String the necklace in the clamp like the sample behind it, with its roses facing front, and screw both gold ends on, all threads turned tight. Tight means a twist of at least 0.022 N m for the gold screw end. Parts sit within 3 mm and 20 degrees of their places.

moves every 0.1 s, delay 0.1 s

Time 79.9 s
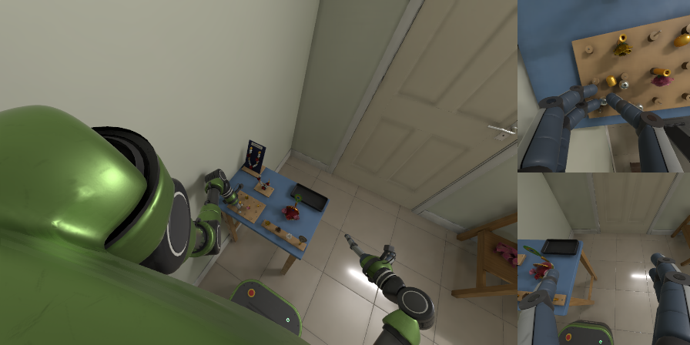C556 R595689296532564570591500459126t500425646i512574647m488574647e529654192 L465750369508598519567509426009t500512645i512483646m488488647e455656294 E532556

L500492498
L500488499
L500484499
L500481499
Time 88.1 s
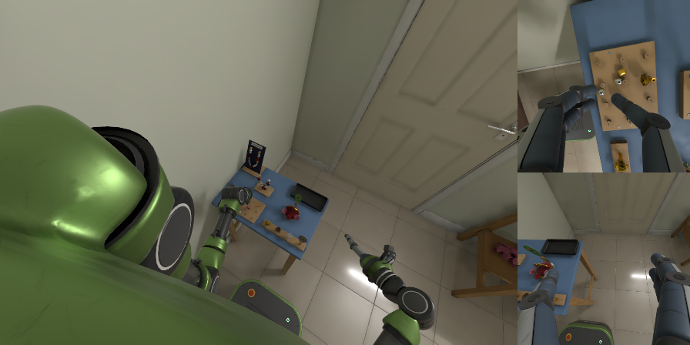C556 R595689296532564570591500459126t500425646i512574647m488574647e529654193 L472740360480598507571509570020t500519646i512482646m488482647e455658262 E532556

L498506498
hold
hold
hold
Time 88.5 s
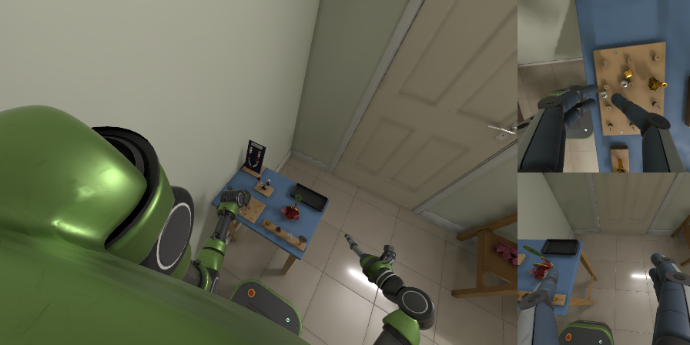C556 R595689296532564570591500459126t500425646i512574647m488574647e529654193 L471742359481598507569508572020t500519646i512482646m488482647e455658262 E532556

L500499499
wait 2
L500505499
L500511499500499500500
L500515500
L500516499
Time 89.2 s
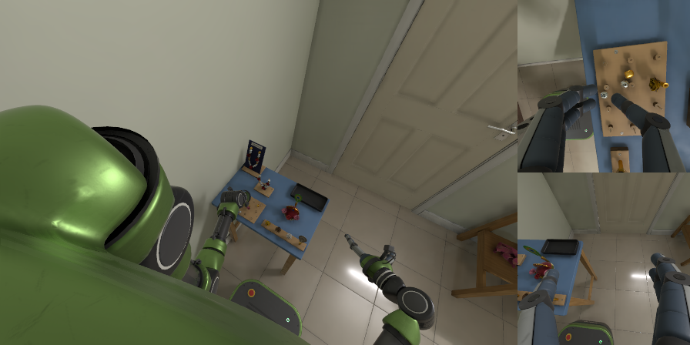C556 R595689296532564570591500459126t500425646i512574647m488574647e529654193 L471743359481598507569508572020t500519646i512482646m488482647e455658262 E532556

L500514499
L500512499
L499508500
L499505500
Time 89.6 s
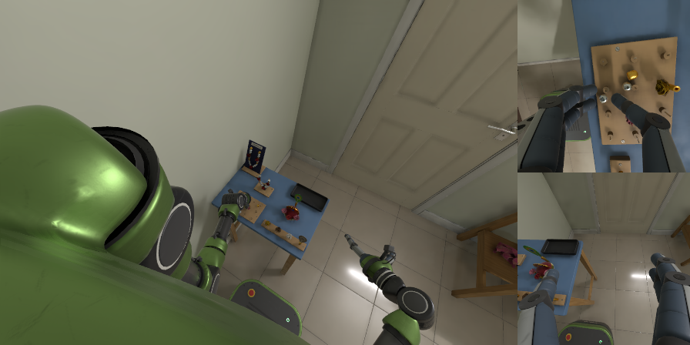C556 R595689296532564570591500459126t500425646i512574647m488574647e529654193 L472749359481598507568509572020t500519646i512482646m488482647e455658264 E532556

hold
L500501499
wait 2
Lt500494499i500504500m500505500
hold
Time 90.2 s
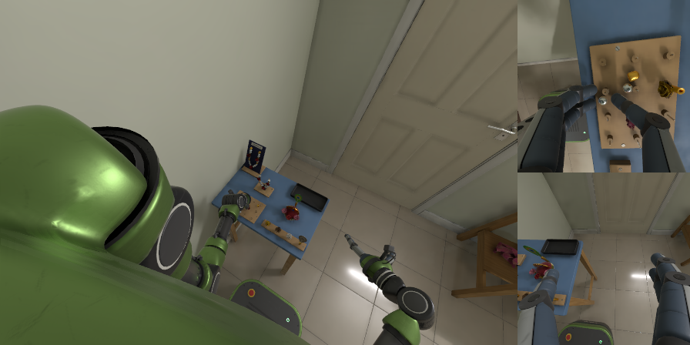C556 R595689296532564570591500459126t500425646i512574647m488574647e529654193 L471750359481598507568508573020t500519646i512482646m488482647e455658265 E532556

Lt500494500i500504500m500505500
Lt500495500i500505500m500505500
Lt500496500m500505500
Lt500495500i500505500m500505500
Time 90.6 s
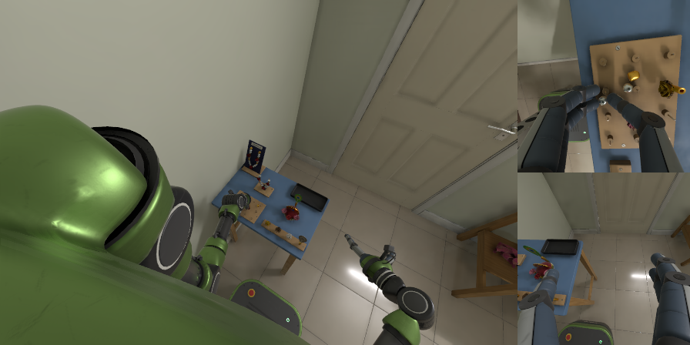C556 R595689296532564570591500459126t500425646i512574647m488574647e529654193 L471750359481598507568508572009t500513646i512487646m488487647e455658265 E532556

Lt500501500i500505500m500500499
Lt500501500i500505500m500500499
Li500505500
Lt500496498i500500499m500503499
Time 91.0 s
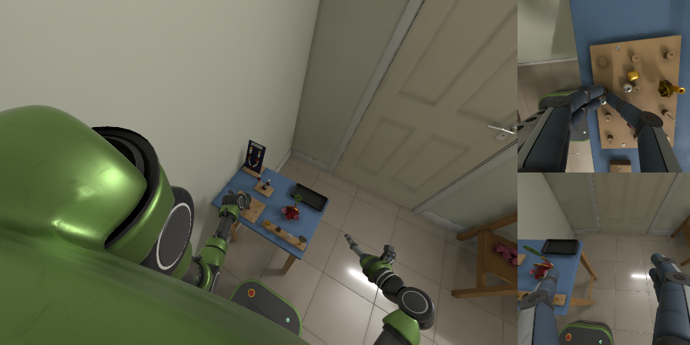C556 R595689296532564570591500459126t500425646i512574647m488574647e529654193 L471750359481598507568508572005t500512646i512492647m488488647e455658265 E532556

L500498499
L500496499t500496499
L500492499
L500488500t500498500m500504499
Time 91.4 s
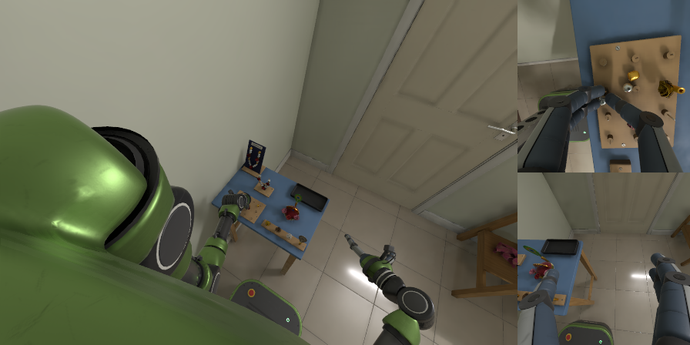C556 R595689296532564570591500459126t500425646i512574647m488574647e529654193 L472750359481598507568508572003t500510645i512493646m488488647e455658265 E532556

L499484500
L499481499
L499483499
L500488499
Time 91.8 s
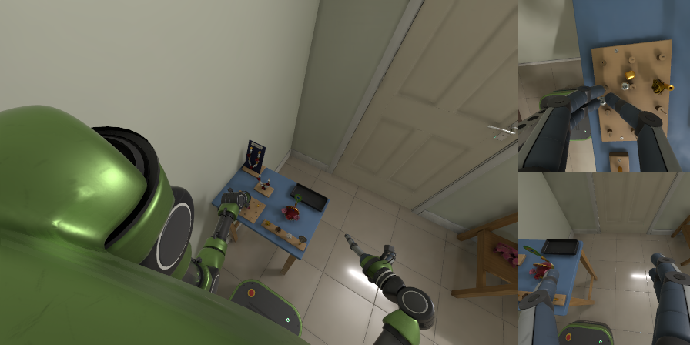C556 R595689296532564570591500459126t500425646i512574647m488574647e529654193 L471745359481598507568508572003t500510646i512492646m488488647e455658263 E532556

L500494499
hold
hold
L505494506500508503500
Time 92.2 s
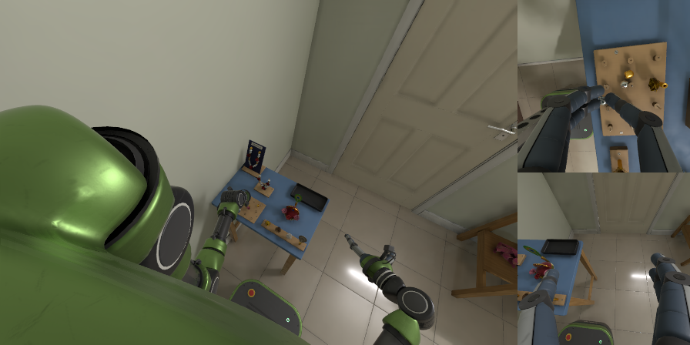C556 R595689296532564570591500459126t500425646i512574647m488574647e529654193 L471743359481598507568508572003t500510646i512492646m488488647e455658262 E532556

L510488514499517505500
L518480523498528507500
L522475529497537509500
L526470535497544509500
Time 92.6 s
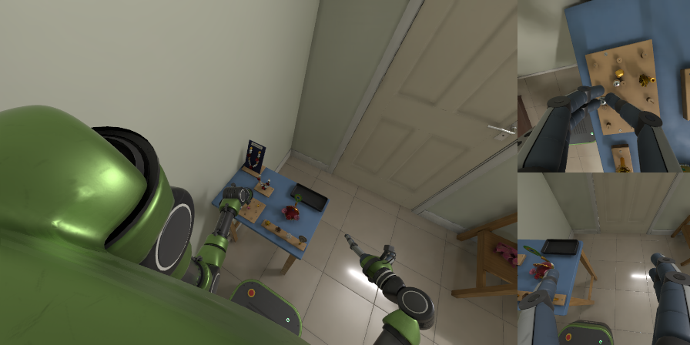C556 R595689296532564570591500459126t500425646i512574647m488574647e529654193 L474740362477597509578512561003t500510646i512492646m488488647e455658266 E532556

L528468538497548508500
L529466539498550506500
L529465539498551504500
L529465539498552501500
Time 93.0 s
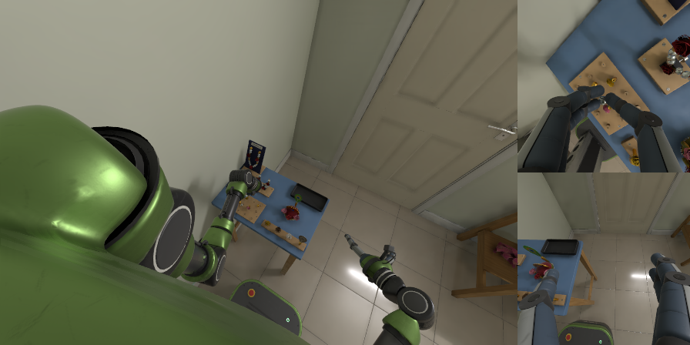C556 R595689296532564570591500459126t500425646i512574647m488574647e529654192 L483730374475595519596523515003t500510646i512492646m488488647e459658279 E532556

L528465539497551498500
L526467538496549495500
L525469536495546493500
L521475531494538493500
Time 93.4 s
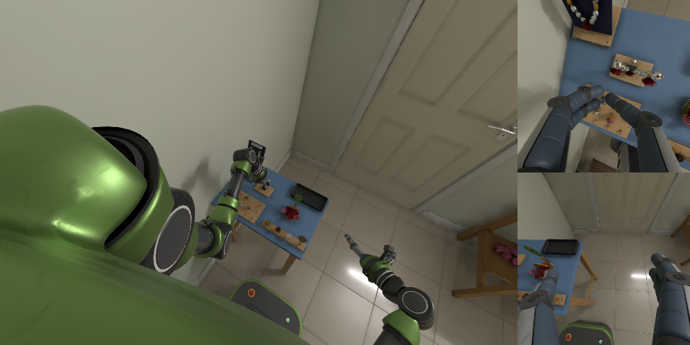C556 R595689296532564570591500459126t500425646i512574647m488574647e529654192 L492719387488596527589522459003t500510646i512492646m488488647e463655296 E532556

L516482525494529494500
L511492516495518496500
L506500508
L503503502
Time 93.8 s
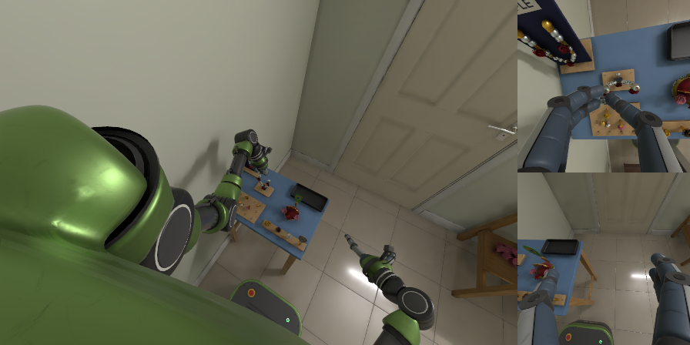C556 R595689296532564570591500459126t500425646i512574647m488574647e528654192 L499713396504597522569513429003t500510646i512492646m488488647e466648312 E532556

hold
hold
hold
hold
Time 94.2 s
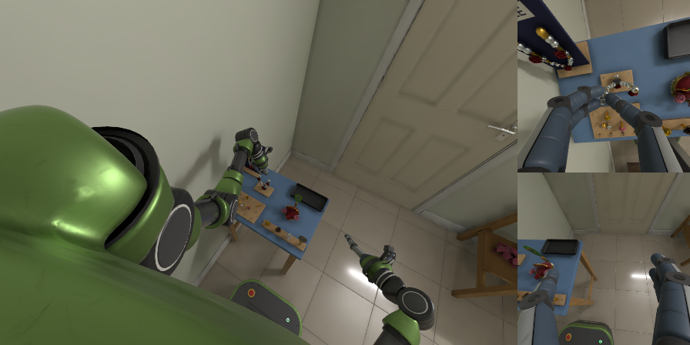C556 R595689296532564570591500459126t500425646i512574647m488574647e528654192 L500714397506598521567512427003t500510646i512492646m488488647e466647315 E532556

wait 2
L500502499
L499504499
L499505499
L499505499501500499500
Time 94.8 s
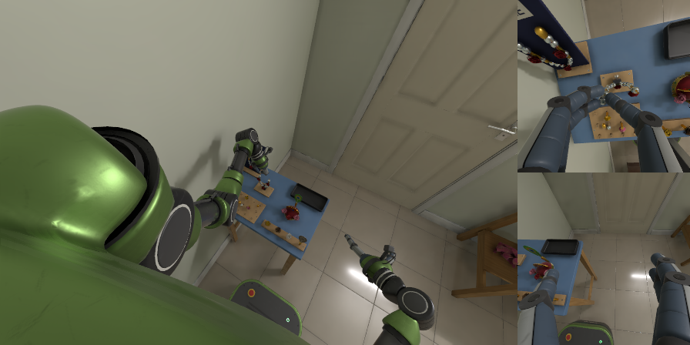C556 R595689296532564570591500459126t500425646i512574647m488574647e528654192 L500715397506598521567512427003t500510646i512492646m488488647e466647315 E532556

L500504499
L500504499
L500503499
L500503499
